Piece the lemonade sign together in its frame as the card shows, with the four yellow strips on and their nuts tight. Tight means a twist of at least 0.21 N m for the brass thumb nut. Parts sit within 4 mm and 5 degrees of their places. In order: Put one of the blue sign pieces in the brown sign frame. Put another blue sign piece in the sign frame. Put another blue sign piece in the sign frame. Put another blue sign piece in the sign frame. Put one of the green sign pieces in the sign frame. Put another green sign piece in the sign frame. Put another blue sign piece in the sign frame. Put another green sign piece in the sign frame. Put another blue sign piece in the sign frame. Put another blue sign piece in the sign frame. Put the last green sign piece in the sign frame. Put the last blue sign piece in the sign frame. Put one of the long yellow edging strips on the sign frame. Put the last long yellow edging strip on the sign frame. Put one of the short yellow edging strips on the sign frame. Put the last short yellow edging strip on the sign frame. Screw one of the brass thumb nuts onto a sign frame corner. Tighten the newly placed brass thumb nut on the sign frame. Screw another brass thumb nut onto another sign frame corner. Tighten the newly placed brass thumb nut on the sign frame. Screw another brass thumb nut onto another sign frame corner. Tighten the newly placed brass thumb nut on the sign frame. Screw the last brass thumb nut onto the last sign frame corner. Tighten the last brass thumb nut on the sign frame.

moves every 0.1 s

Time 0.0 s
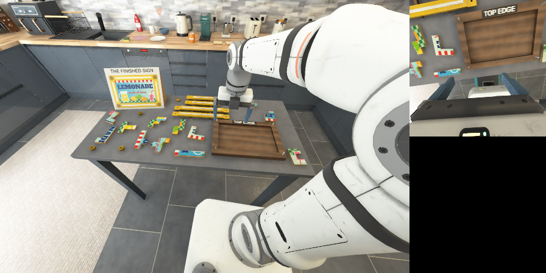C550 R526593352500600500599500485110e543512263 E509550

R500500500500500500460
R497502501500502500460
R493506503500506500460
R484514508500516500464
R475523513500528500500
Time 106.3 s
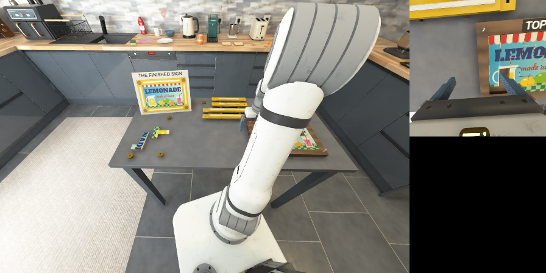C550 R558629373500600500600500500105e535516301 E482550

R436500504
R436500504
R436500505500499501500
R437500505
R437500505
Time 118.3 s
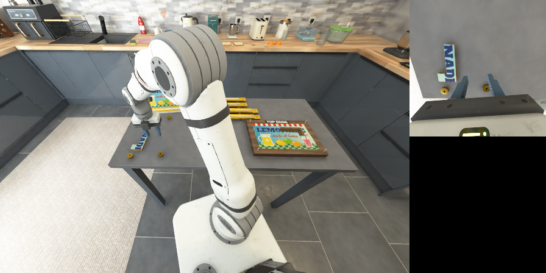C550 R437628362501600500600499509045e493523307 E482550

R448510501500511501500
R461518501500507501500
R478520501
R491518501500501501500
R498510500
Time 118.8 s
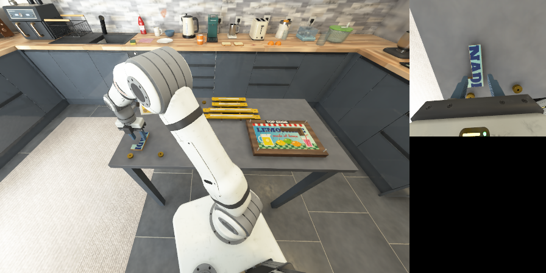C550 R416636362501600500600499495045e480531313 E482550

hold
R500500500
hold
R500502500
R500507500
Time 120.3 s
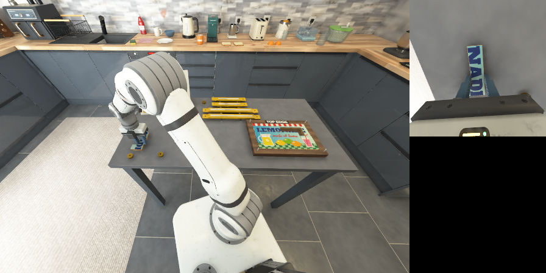C550 R416644362500600500600500495029e478534315 E482550

R500500500
hold
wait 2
R500493500
R501484500
R505470500
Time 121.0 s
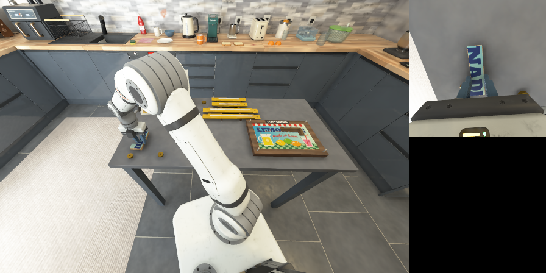C550 R416642362500600500600500495028e479533314 E482550

R513461501
R528466503500497500500
R544477504499494500500
R555489505499491500500
R561496506500489499500
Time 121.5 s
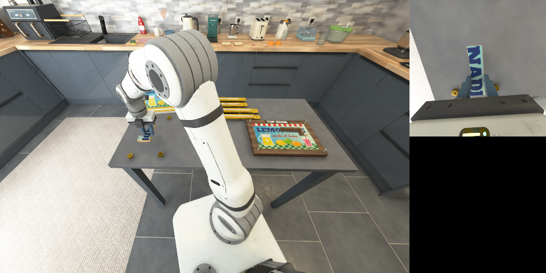C550 R434627364499600500600501504028e494523308 E482550

R563500506500488499500
R563500506500488499500
R563500506500487499500
R563500506500486499500
R564500506500485500500
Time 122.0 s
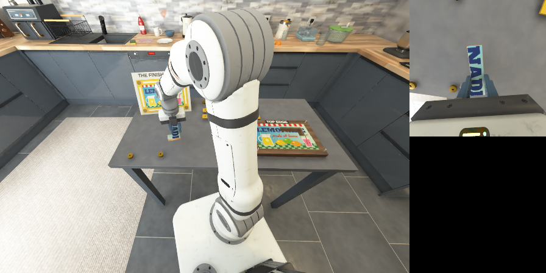C550 R464627367500600500597500524028e510517302 E482550

R564500506500485500500
R564500506501484499500
R563500507501484499500
R563499507500484499500
R563500507500483499500
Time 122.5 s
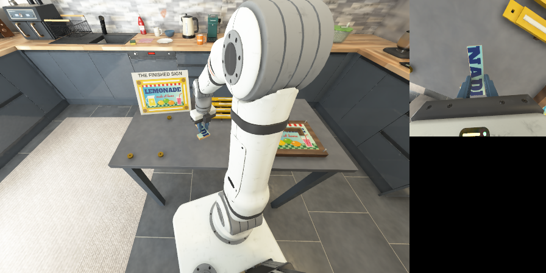C550 R502627371499600500584501554028e521514297 E482550

R564500506500483499500
R564500506500483499500
R564500507500483499500
R564500507500483499500
R564500507501483499500
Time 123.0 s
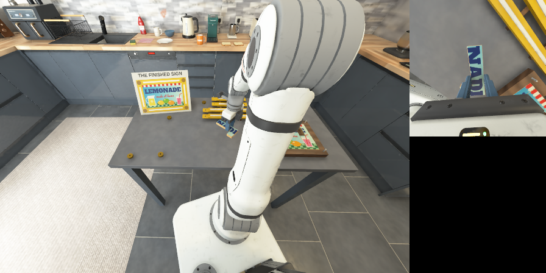C550 R533627374499600500566501575028e529515299 E482550

R564500507501483499500
R564500507500484498500
R564500508500484498500
R564500507500484499500
R564500507500485499500
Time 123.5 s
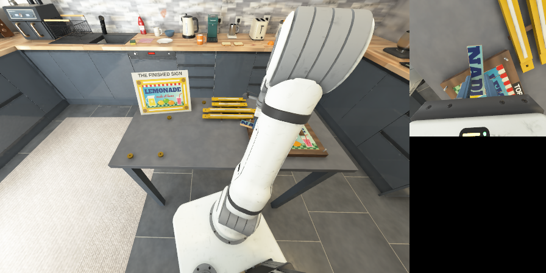C550 R567627377499600500540500592028e540517306 E482550

R564500508500486499500
R564501508500486499500
R565501507500487499500
R565501507500488500500
R563500507500488500500
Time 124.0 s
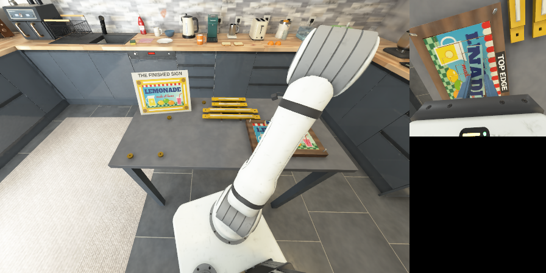C550 R604627381499600500513500599028e556525315 E482550

R560502507500490499500
R549510505501493499500
R535518504501495499500
R519520503
R507517502
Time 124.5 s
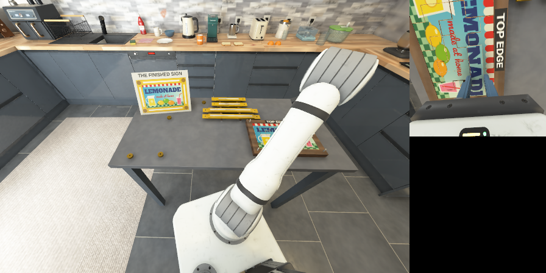C550 R626633384500600500501500600028e570534322 E482550

R501510500
R500504500
hold
hold
R500500500
R500502500
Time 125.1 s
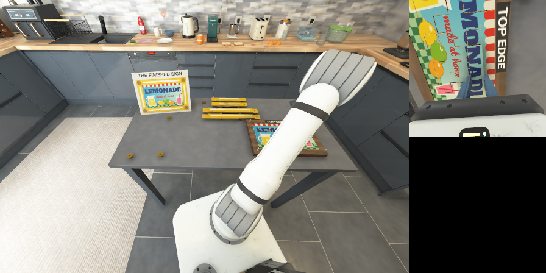C550 R627636384500600500501500600028e571535323 E482550

R500503500
R500503500
R500503500
R500504500
R500504500
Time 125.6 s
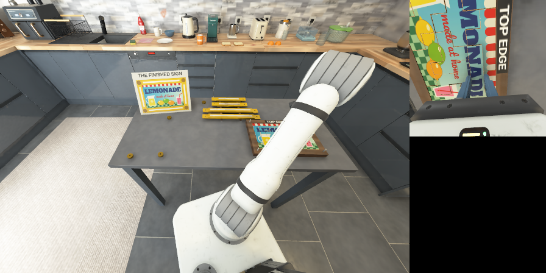C550 R627638384500600500501500600028e571536323 E482550

R500504500
R500504500
R499504500
hold
hold
hold
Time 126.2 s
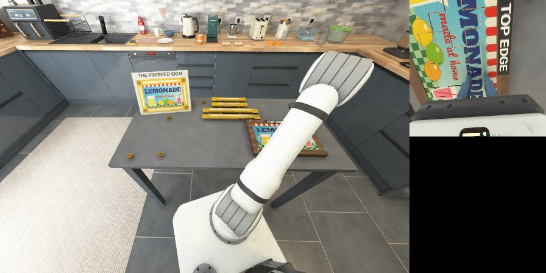C550 R627640384500600500501500600028e571536324 E482550

R500501500500500500514
R500501500500500500510
hold
hold
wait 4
R500494500
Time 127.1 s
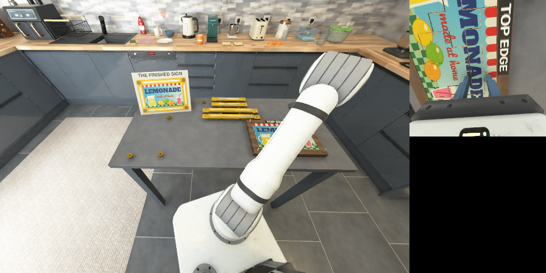C550 R627639384500600500501500600038e571536324 E482550

R500487500500500500505
R495478502
R488474505
R474480511
R462490517
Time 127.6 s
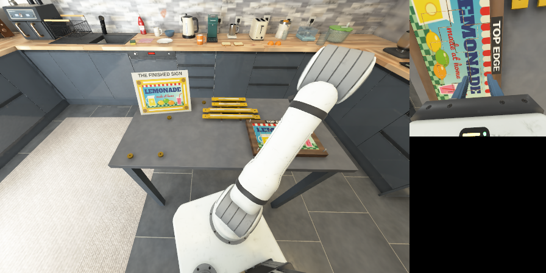C550 R623630386500600500501500600043e566532322 E482550

R452497521
R447499523
R446499523
R446500524500501501500
R446500524
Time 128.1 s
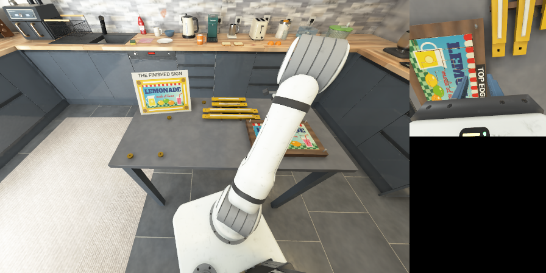C550 R593629398500600500502500600043e554529325 E482550

R446500523
R447500523500500500500
R449501522
R458506518
R470511513
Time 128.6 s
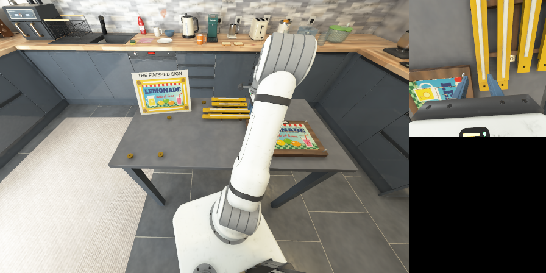C550 R566630410501600500502500600043e543529330 E482550

R484513507
R494513503
R498509500
hold
R500499500
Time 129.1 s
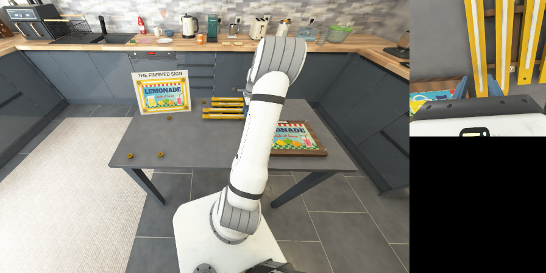C550 R561635412500600500502500600043e542531333 E482550

hold
hold
hold
R500504502500500500505
R500508503
R500514504
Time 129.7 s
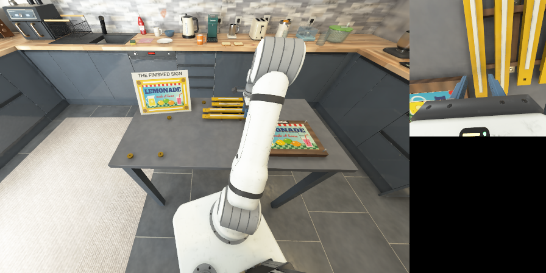C550 R561636412500600500502500600048e542532334 E482550

R500516504500499500500
R500514502
R500510501
hold
R500502500
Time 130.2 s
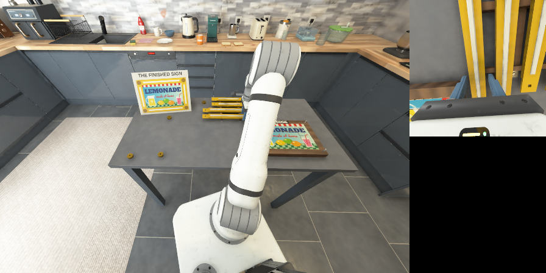C550 R561643414500600500501500600048e543535337 E482550

R500500499500500500460
R500500499500500500460
R500499500500500500460
R500500500500500500463
hold
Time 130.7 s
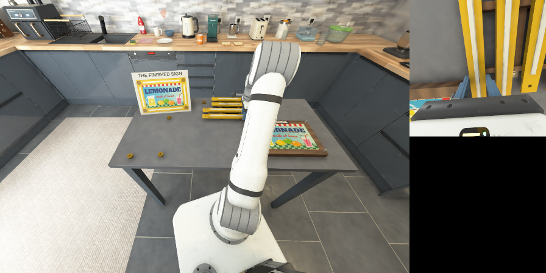C550 R561643414500600500501500600035e542535337 E482550

hold
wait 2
R500493500
R500485500
R503474499
R508468498
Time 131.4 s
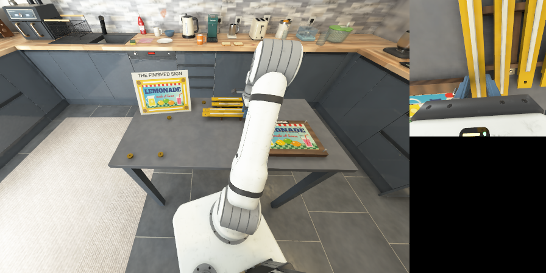C550 R561639414500600500501500600035e542533335 E482550

R521472494
R534483490
R546492486
R553497484
R557500483
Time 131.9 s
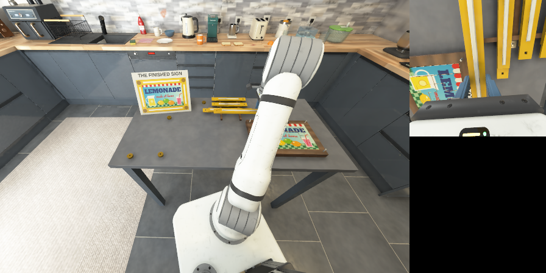C550 R581629408500600500501500600035e549531330 E482550

R557500483
R557500483
R556499484
R556500484
R553500484
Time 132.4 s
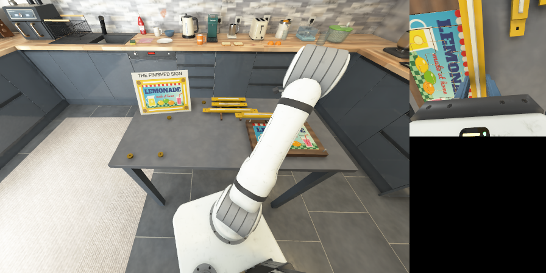C550 R609629400500600500501500600035e563535328 E482550

R544501486
R533503490
R519507495
R508510498
R502507499
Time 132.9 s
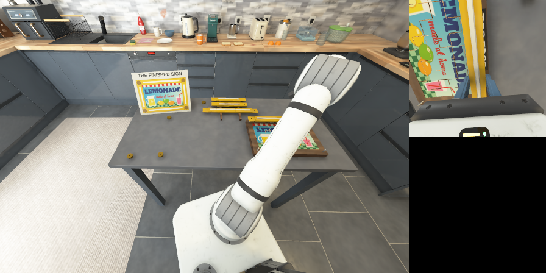C550 R627632395500600500501500600035e571539328 E482550

hold
hold
hold
R500498504
R500497507500500499500
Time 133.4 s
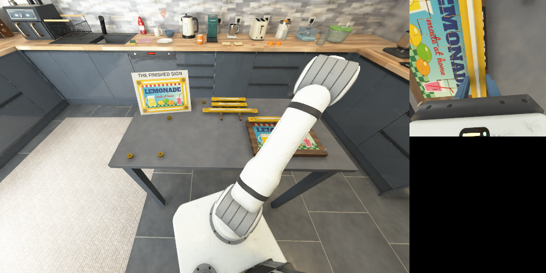C550 R627632396501600500501500600035e572540329 E482550

R499498508500500498500
R499498508500500498500
R500500505
R500502501
R500503499
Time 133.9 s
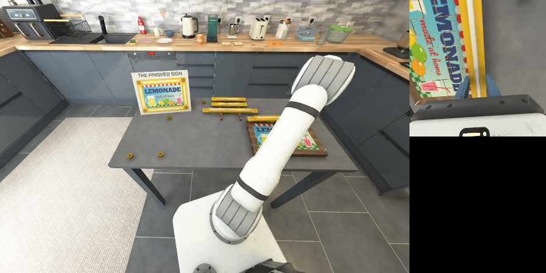C550 R627632398503600500501500600035e571541330 E482550

R500503500
R500503500
R500503500
R500503499
R500503500
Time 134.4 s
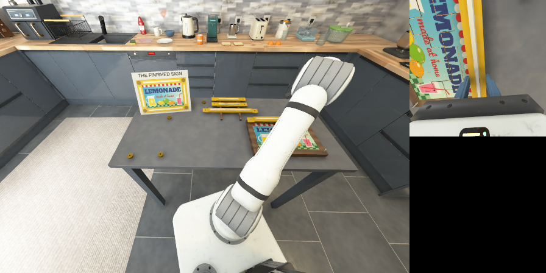C550 R627634398503600500501500600035e572541331 E482550

R500503500
R500503500
R500505501
R500506501500500502500
R500506501
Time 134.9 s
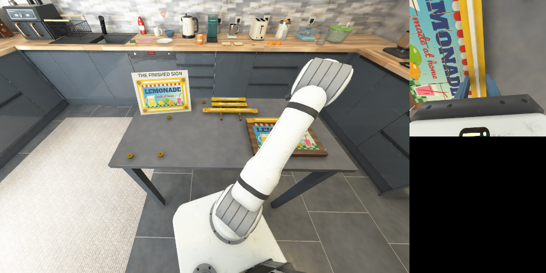C550 R627637398501600500501500600035e572542331 E482550

R500505501500500502500
R500505501
R500505501
hold
R499501501
